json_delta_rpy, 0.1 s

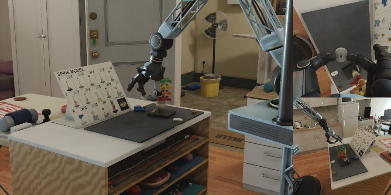R 645 261 163, 26 11 -96, 97 -5 26, 27, tips 0 -28 158, 30 99 174, 0 22 160, -30 100 174. Base. Camera -864 1511 638, 75 -62 -24, -64 -77 0

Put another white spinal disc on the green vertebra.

{"arm": {"position": {"x": 12.1, "y": -18.7, "z": 18.5}, "rotation": {"roll": -0.3, "pitch": -0.6, "yaw": 2.3}, "grip": 0.08}}
